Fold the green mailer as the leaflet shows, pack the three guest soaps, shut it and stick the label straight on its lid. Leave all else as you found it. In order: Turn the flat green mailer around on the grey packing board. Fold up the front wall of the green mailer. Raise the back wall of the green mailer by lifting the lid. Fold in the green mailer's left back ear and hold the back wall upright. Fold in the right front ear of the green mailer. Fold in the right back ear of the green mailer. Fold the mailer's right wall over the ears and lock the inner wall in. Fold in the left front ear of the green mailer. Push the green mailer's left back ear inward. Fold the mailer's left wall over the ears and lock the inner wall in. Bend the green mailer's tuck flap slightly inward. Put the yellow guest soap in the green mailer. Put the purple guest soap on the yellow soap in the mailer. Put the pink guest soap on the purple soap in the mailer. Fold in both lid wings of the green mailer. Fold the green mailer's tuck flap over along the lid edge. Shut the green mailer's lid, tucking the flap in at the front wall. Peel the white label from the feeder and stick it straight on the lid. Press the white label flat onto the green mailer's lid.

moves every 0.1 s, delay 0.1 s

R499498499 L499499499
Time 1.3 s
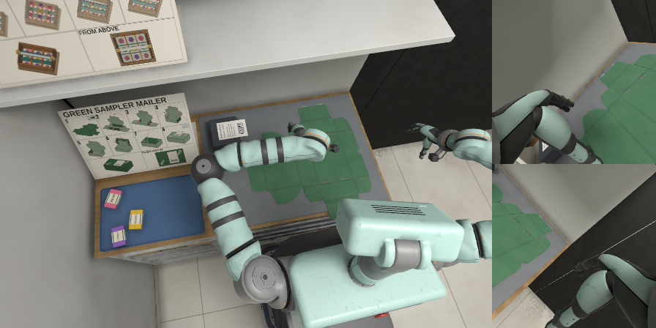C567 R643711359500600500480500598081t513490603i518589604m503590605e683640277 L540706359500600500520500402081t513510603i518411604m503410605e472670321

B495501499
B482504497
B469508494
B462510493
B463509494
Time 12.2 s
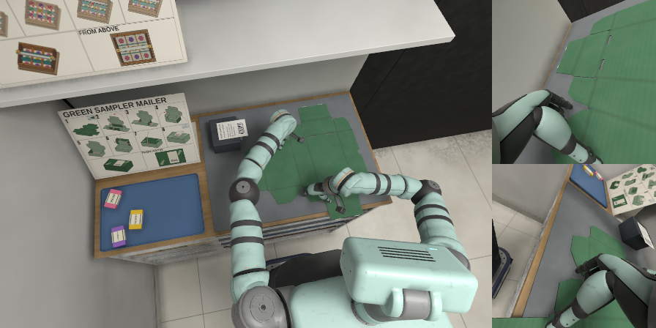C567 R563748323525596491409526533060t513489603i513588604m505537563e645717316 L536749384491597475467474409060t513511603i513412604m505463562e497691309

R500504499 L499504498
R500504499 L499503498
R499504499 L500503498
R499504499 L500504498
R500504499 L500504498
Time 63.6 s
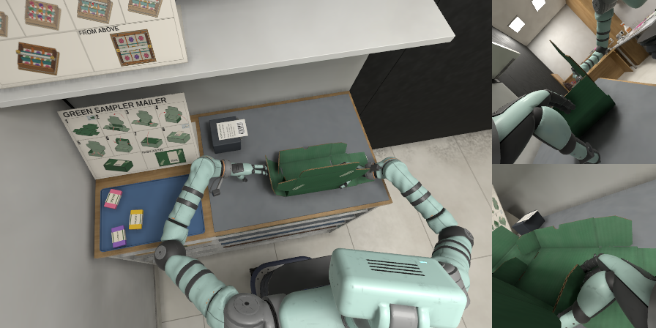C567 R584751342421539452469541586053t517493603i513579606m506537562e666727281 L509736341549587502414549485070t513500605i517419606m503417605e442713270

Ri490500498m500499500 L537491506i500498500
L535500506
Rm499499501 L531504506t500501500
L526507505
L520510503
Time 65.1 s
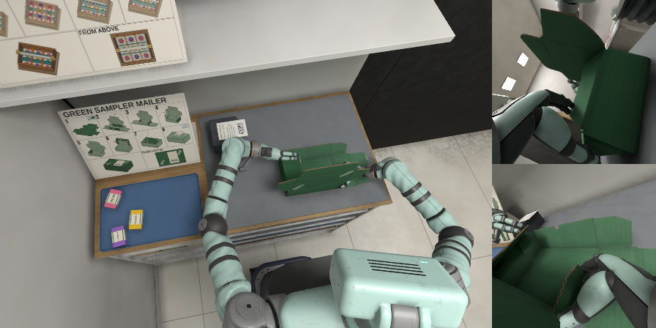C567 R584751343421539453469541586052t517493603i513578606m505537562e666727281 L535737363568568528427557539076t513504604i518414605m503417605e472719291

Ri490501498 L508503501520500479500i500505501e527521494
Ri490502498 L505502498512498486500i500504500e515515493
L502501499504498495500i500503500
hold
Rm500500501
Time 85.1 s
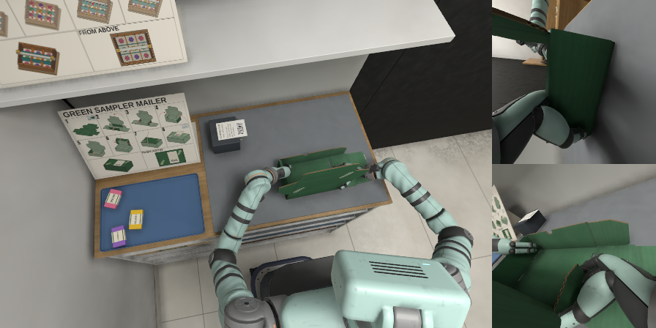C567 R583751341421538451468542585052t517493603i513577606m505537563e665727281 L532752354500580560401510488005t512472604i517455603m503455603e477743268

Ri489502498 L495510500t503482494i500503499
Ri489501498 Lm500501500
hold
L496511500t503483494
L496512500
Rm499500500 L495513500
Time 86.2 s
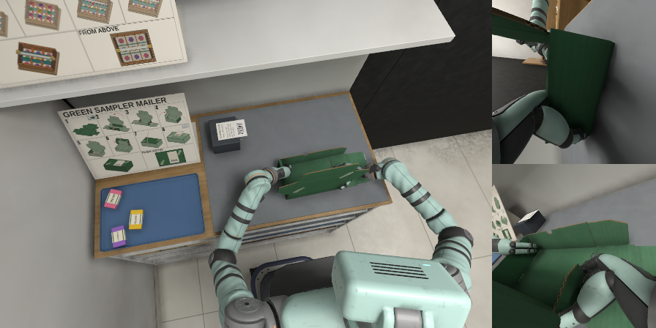C567 R583751341421538452468542585052t517493603i513577606m505537562e665727281 L532752354500581559401510487005t511472604i517455603m503454604e477743268

L496515501
hold
hold
L498509500503503499500t503487496i500502499
Rm500499501 L500504500502502499500t501496499i500501500m500501500
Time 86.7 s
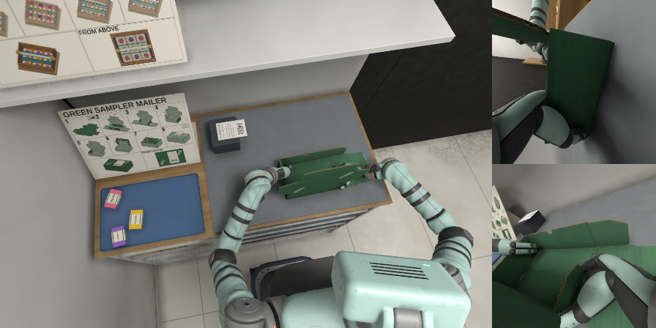C567 R583751341421538452468542585052t517493603i513577606m505537562e665727281 L532752354500581559401510487006t511473604i517455603m503454604e478743268

L501500501502502499500t500501500i500499500m500499500
L502497500501501499500t500502500
Ri490503498 L502496499492499501500t500502500i500498500m500497500
L502497499482497505500t500502500i500498500m500497500e505484524
Rm501501499 L502498500477496507500
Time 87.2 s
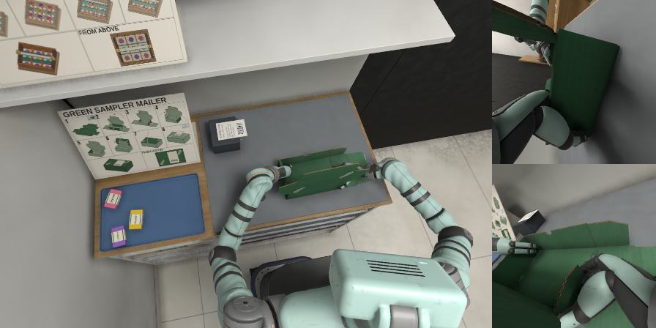C567 R583751342421538452468542585051t516492602i513576606m505536563e665727281 L532752353497585553401506485010t510476605i517453604m503453604e478741271

L502499500475496507500
L502500499475496507500m500499500
Ri490504498 L502500499478496506500t501500500i500498501m500497501
L501503500486497504500t502499500i500496501m500497501
L500506500m500497501
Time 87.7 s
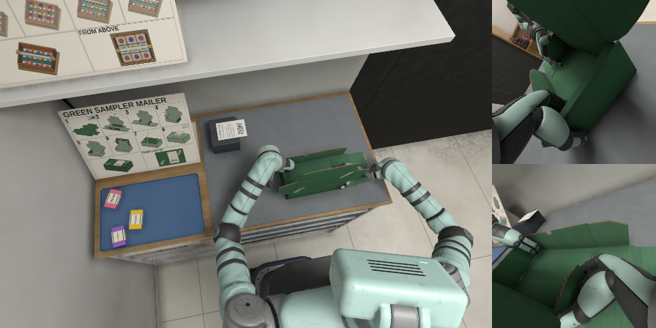C567 R583751342421538452468542585052t516492602i513576606m506537562e665727281 L533752352481598510404483479014t510476604i517451604m503450604e483728287

Ri490505497 L499507500i500497501
L499507500t501499500
Ri490506497m499500500 L499507500
L499508500i501498501
Ri491506497 L499508500i501497501
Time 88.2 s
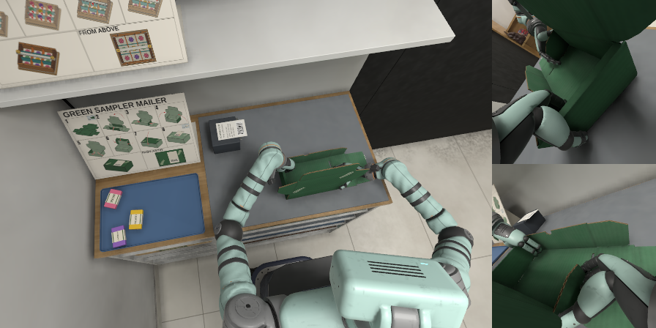C567 R583751342421538452468542585052t516492603i513576606m506537562e665727281 L533754352480598506404481479016t512476605i517449605m503447605e484727288

Rm500500501 Lt501498500
Li501496501
hold
Ri491505498 Li501495501
Lt501497499
Li501494502
hold
Rm500500499
Li501495502
Lt500493499i500500501m500502500
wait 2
Ri492505498 Li501500500
hold
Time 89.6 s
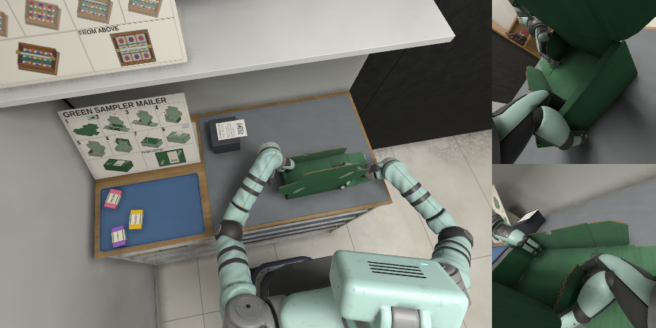C567 R583751342421538452468542585052t516492603i513576606m505537562e665727281 L533754352481598506404482479014t512475604i517449604m503449605e484727288

Lt501495499i500499500
Lt501497499m500499500
Lt501498499i500497501
Lt500499500
Rm500500501 Lm500499500
Lt501494499i500499501m500501500
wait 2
Lt501496499
Lt501497500i500498501m500499500
R501503500 Lt501498500i500497501
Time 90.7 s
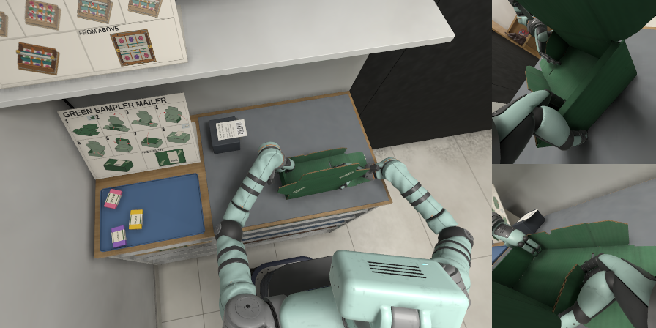C567 R583751342421539452468542585052t516492603i513576606m505537563e665727281 L533754352480598506404482479013t512475604i517450604m503449605e484727288

R502497500m499500500 Lt501499500m500498500
R509489503 Li500496501
R519480505m500500499 Lt500499500
R525475507502498498500i500505499m500500499
R527475508506494496500t499499501i503507499 Lt500495499i500498501m500501500
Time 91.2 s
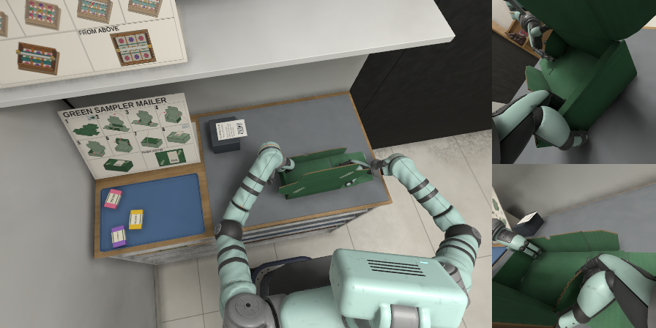C567 R589745343422540451469544584053t518494603i509582605m505537562e669723282 L533754352480598506404482480015t513476604i517450604m503447605e483727288

R523479510513489494500t497497501 Lt501493499i500499501
R516484511521483492500t495497501i503504500m501500500
R511489510525480490500t496498500 Lt501494499
R509491509525480489500e494497511 Lt501496499
R508492509525480489500t499499500 Lt500497499i500497501
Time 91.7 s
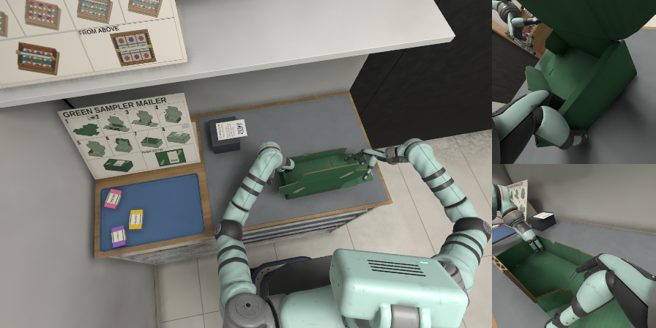C567 R600737348445567451450520584061t513490603i512589604m505537562e671715286 L533754352481598506404482479013t513475604i517450604m503448605e483727288

R507492508525479490500 Lt500498499m500499500
R507492508526479490500 Lt500499500i500496501
R507493508526480489500
R505494512525481489500 Lt501495499i500498501m500501500
R501496519525481489500 Lt501493499i500499501
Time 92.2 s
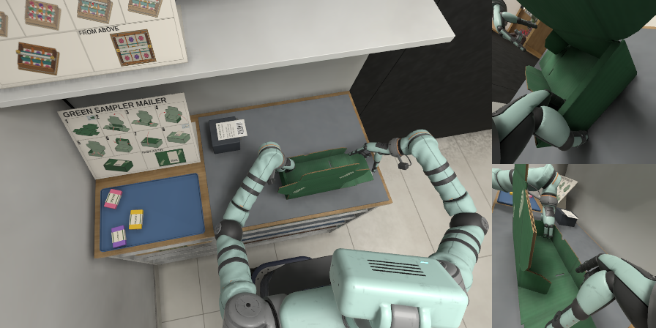C567 R606734354478595476422498563061t513489603i513589604m506537562e669713290 L533754352480598506404482479015t512476604i517450604m503447605e483727288

R493503529521485489500
R486511538514491491500e469509525
R486519532508496494500
R492526515 Lt500496499i500498501
R501522499501496499500 Lt500498499i500497501m500499500
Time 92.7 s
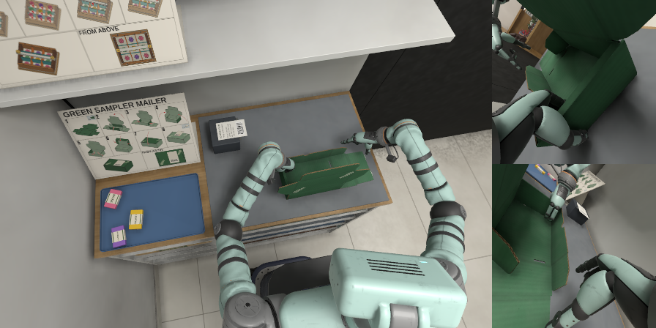C567 R602740370497600501411497545061t513489603i513589604m506537562e658717299 L533754352481598506404482479013t513475604i517450604m503448605e483727288

R507514489501489500500 Li500496501
R507506484500480500500 Lt500499500
R502501481499471500500 Lt500497500i500497501
R494498483500468500500 Lt501494499i500499501m500501500
R485498487500469500500
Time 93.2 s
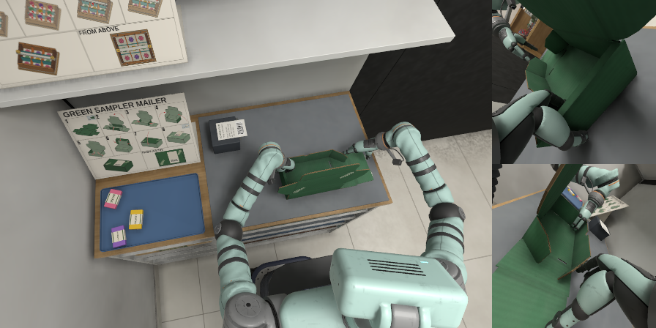C567 R604745363497600501401497510061t513489603i512589604m506537562e658719298 L533754352480598506404482479014t513476604i517450604m503447605e483727288

R479498490499476500500
R477498493499487500500i502501500
R476499497e483504508 Lt500496499i500498501
R475499501500499500500 Lt500497499i500497501m500499500
R477499505i501502499 Lt500498500i500496501
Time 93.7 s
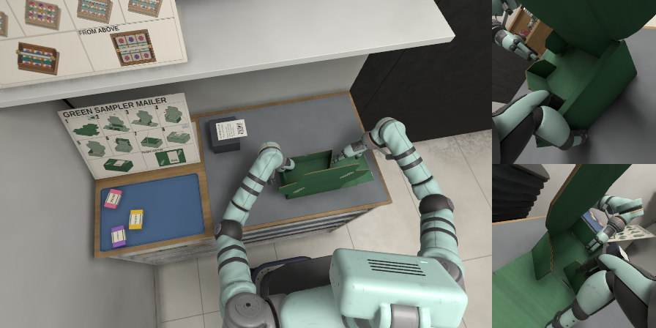C567 R592745360496600499402496481060t513489603i513587604m506537562e650717305 L533754352480598506404482479013t513475604i517450604m503448605e483727288

R480500509 Lt500499500
R484500511i500503499 Lt500497499i500497501
R488500513i499504498 Lt501494499i500498501m500501500
R499497504i499505498 Li500499501
R515491488
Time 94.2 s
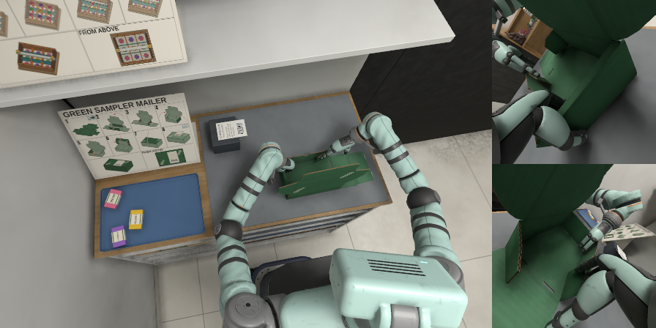C567 R584745365496600499402496480061t513489603i514588604m506537562e641716310 L533754352480598506404482479013t513475604i517450604m503448605e483727288

R525482483500499500500i498502499
R528474488500496500500
R529477488500491500500i499500500 Lt500496499i500498501
R532487481499485500500i500499501 Lt500497499i500497501m500499500
R533497476499482500500i501498501 Lt500498500
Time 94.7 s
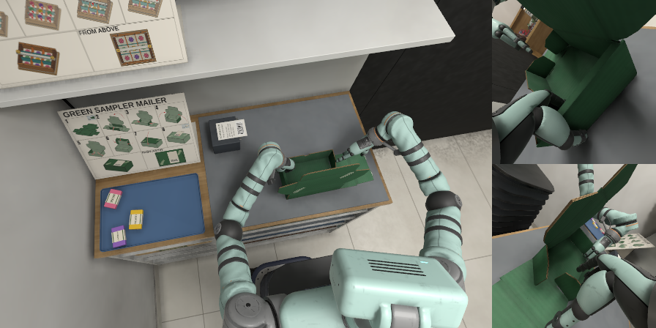C567 R597735357497600500404497471062t513489603i512591603m506537562e653712306 L533754352480598506404482479013t513475604i517450604m503448605e483727288

R531503476499482500500 Lt500499500i501496501
R522510483499486499500
R509520492e500512493
R499522499500502500500 Lt500496499i500497501
R493517503500508500500 Lt500495499i500498501
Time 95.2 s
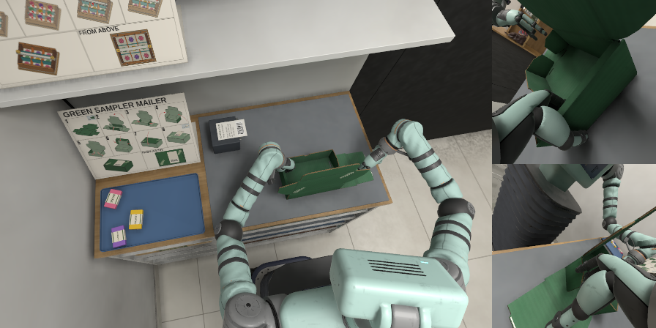C567 R608741348497600498413497451061t513489603i513589604m506537562e661711300 L533754352480598506404482479014t513476604i517450603m503448605e483727288

R487510503498515499500
R481504500495523498500 Lt501494499i500499501m500501500
R478499498493520497500
R476498496491511497500
R476499493490504498500
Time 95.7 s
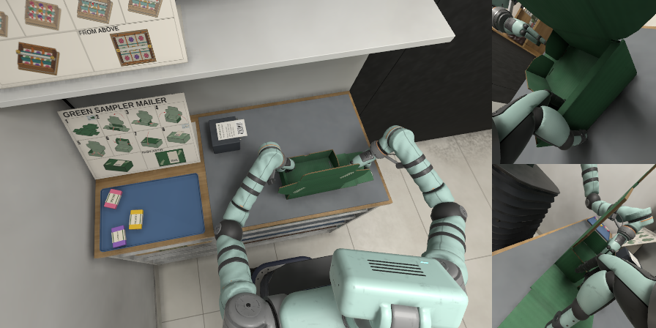C567 R599745348499600491402497479060t513489603i513588604m506537562e659717299 L533754352480598506404482479013t513474604i517450604m503448605e483727288

R478499489491501498500i499502499 Lt500497499i500498501m500499500
R483499485493500499500i499503499 Lt500498499i500497501
R487499483496500500500 Lt500499500i500496501
R492500482498500500500 Lt500498500
R495500483i500503499e503507493 Lt501494499i500498501m500501500
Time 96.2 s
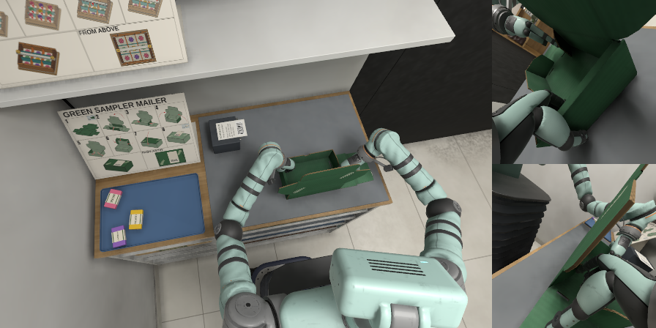C567 R590745341501598478402497482061t513489603i512589604m506537562e655717302 L533754352480598506404482479014t513476604i517450603m503448605e483727288

R497500487i501502499
hold
hold
hold
Ri503503500 Lt500496499m500499500
R502498505t500508501i502493500 Lt500497499i500498501
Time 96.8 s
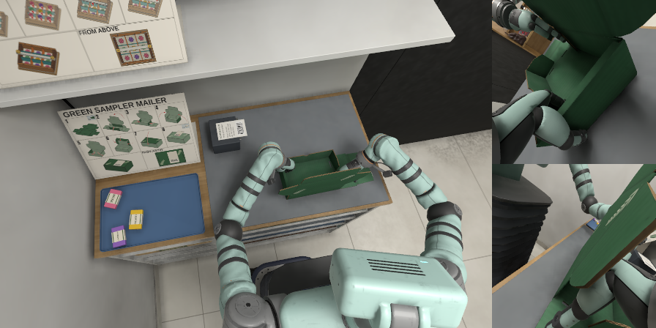C567 R589745336501597478402497482061t513489603i511589603m506537562e656719299 L533754352480598506404482479013t513474604i517450603m503449605e483727288

R506495517t500512497i501484492 Li500497501
R511489525t500515492i500483489 Li500498501
R516479522501499501500t500513487i500489488 Lt501495499i500499501m500501500
R523477518503500505500t500506492i500497494
R533488520506502514500t499503494i500499498
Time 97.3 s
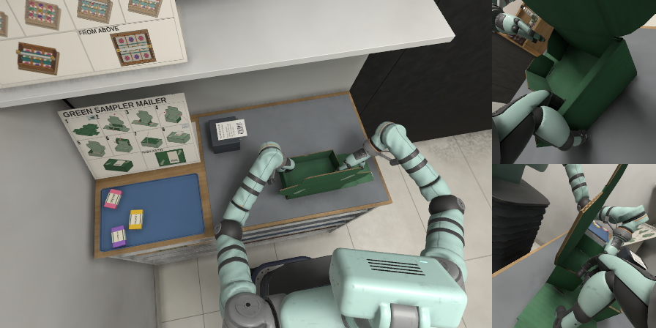C567 R595739346499598478402495481033t513507595i513570592m506537562e656713303 L533754352480598506404482479013t513475604i517450604m503448605e483727288

R540502522508502521500t500503500i501496499
R540511522509502521500t500499500i500500499e504519484
R534517518507502516500t500500499i500501500
R525524511504501508500t500500498
R516527505502500502500
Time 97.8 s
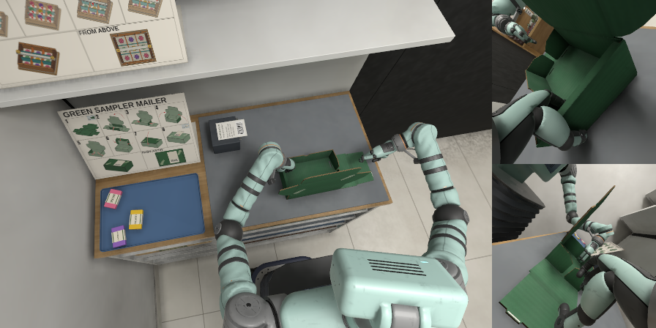C567 R614743356467594493408466482032t513509592i513569591m506537562e660718296 L533754352480598506404482479013t513475604i517451604m503449605e483727288

R505526501 Lt500496499i500498501m500499500
R498522500
R496516499 Li500497501
R494510498 Lt501495499i500498501
R492504498 Lm500501500
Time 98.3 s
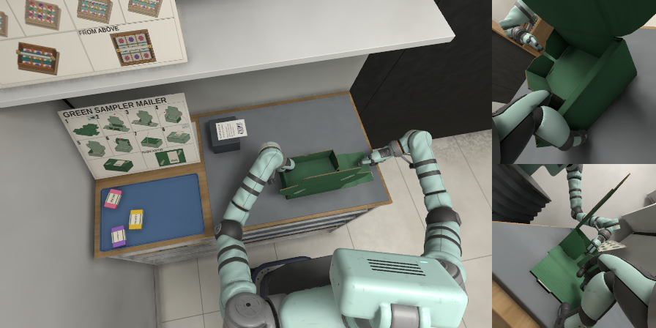C567 R616755357466594493408466482031t513509591i513569591m506537562e657723295 L533754352480598506404482479013t513475604i517451604m503448605e483727288

R491501498
R491501498
R490500498
R491496498
R492491498t500504499
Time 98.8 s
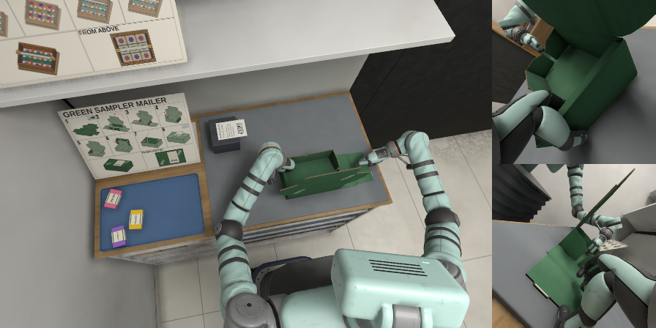C567 R613755356468594494407467482035t513505592i513569591m506537562e657724295 L533754352480598506404482480013t513475604i517451604m503449605e483727288

R491485498t500506499 Lm500499500
R489481497t499508498
R486481497t498509497
R490488498t498510497
R503502500t498511496
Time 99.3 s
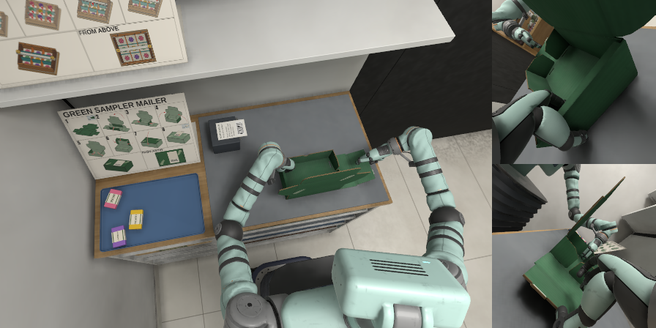C567 R611747356468595494407468482035t514505592i513569591m506537562e658721295 L533754352480598506404482480013t513475604i517451604m503448605e483728288

R512514503t498509497
R510521503
R505519501t498502499
R501510500t499500499
Rt499498500
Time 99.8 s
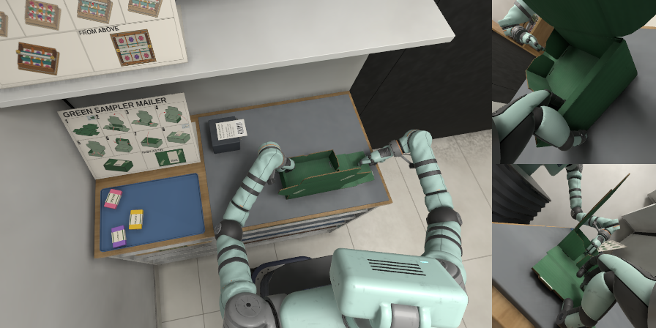C567 R616755357467594494408466482026t512515589i513569591m506537562e657723295 L533754352480598506404482479013t513475604i517451604m503448605e483728288

Rt499497500
Rt500496500
R498500499t501496501
R494501498
R490500497500501500500
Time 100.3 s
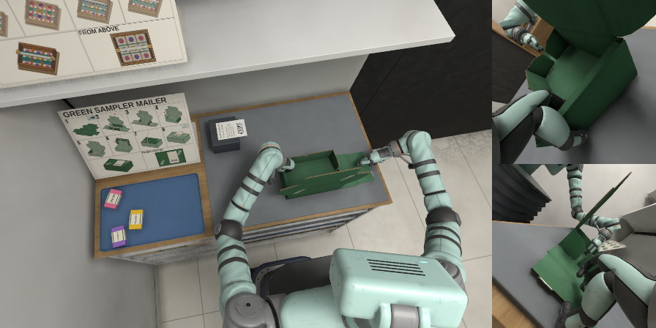C567 R615755357467594494408466482030t512511590i513569591m506537562e657723295 L533754352480598506404482479013t513475604i517451604m503448605e483727288

R488496497t500499500
R487491497
R486486497499500500500t501503499
R485481498498500500500t501506499
R484478498498500501500t501508498
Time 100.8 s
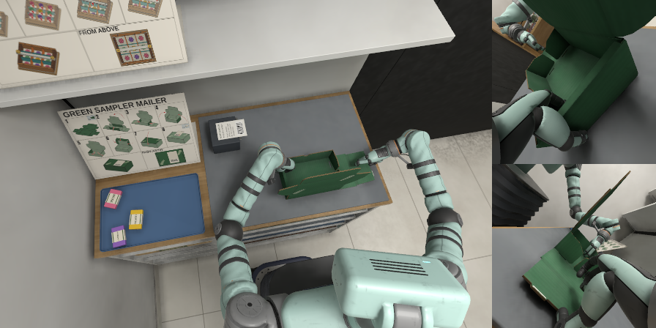C567 R612751356468595494407467483037t513503592i513569591m506537562e658723295 L533754352480598506404482480013t513476604i517451604m503448605e483728288

R482476497498500501500t500509498
R479475497497500501500t499509498
R477475497497500501500e494496509
R476472497497500501500
R473473497497500500500
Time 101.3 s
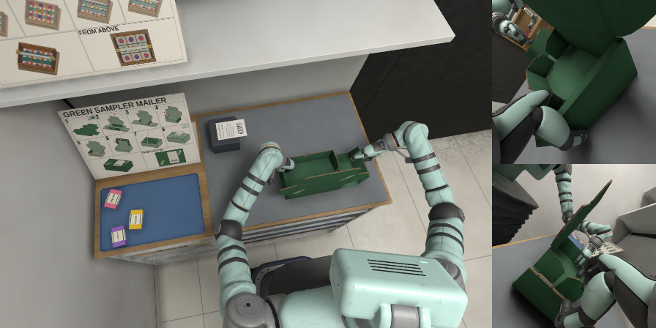C567 R602737355468594490407467484028t514513590i513569591m506537562e658719298 L533754352481598506404482479013t513475604i517451604m503448605e483728288

R469475496497500500500t499500500
R464479494497500500500t499499500
R461485493497500500500t499498500
R461492493497500500500t499498500
R463499494t499498500
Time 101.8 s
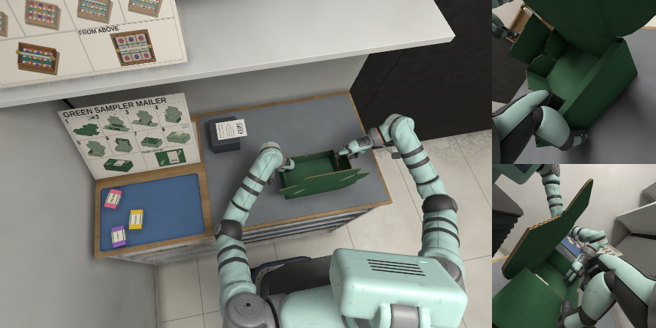C567 R583726352469594484407467486029t513512590i513569591m506537562e652716305 L533754352480598506404482479013t513475604i517451604m503448605e483727288

R466504494498500500500t499498500
R469508494t499498500
R482507497t499498500
R511499502e503502497
R534494506501500501500t500498500
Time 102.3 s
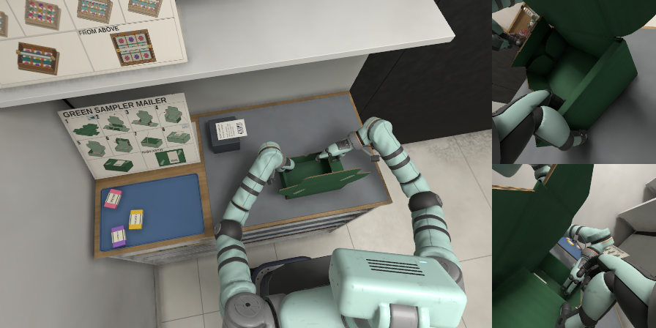C567 R570729350469594482407467486031t512510591i513569591m506537562e643719308 L533754352481598506404482479013t513475604i517451604m503448605e483727288

R543495507502500501500
R543500508503500501500
R541508508503500501500
R539510506503499500500t501500500
R536499504504499500500
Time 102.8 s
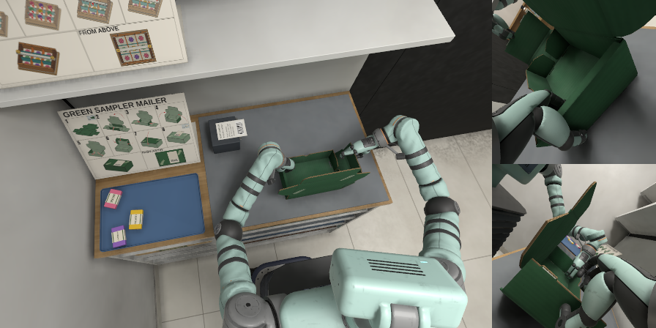C567 R593730354467594487407466485032t512508591i513569591m506537562e654717303 L533754352480598506404482479013t513475604i517451604m503448605e483727288

R535489504504500501500t501501500
R535487505503500501500
R536492506501500501500
R537505508499500501500
R535516509498500501500
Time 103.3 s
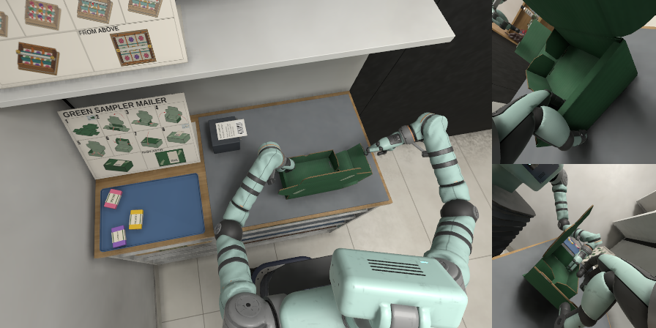C567 R613726356465593491408464483032t513509591i513569591m506537562e663711299 L533754352480598506404482479013t513475604i517451604m503448605e483727288

R529522508497500500500
R520520505
R509510503
hold
R499499500500500500500
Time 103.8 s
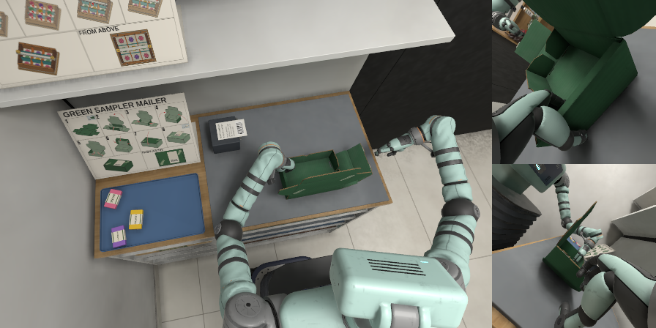C567 R625735359464593489409463484031t513509591i513569591m506537562e663710299 L533754352480598506404482479013t513475604i517451604m503448605e483727288

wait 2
Ri500500501
Rt501498504i500504506m499500507
Rt502492511i502511512m498508526
Rt501485512i503516511m498532539
Rt499484508i504513506m499550534
